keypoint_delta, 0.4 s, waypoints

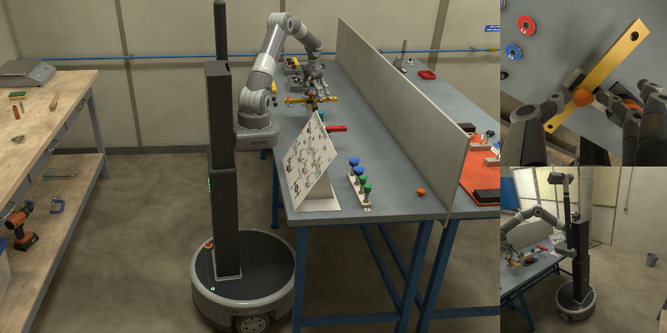R 332 918 2329, 0 100 0, 64 0 -76, 43, tips 0 -34 175, 30 101 173, 0 32 177, -30 102 173. Base. Camera 1078, -1 51 86, 100 1 0

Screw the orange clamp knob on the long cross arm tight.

R500500502470501453530501546t500496500i500522485m500504501r500521486 B500500500
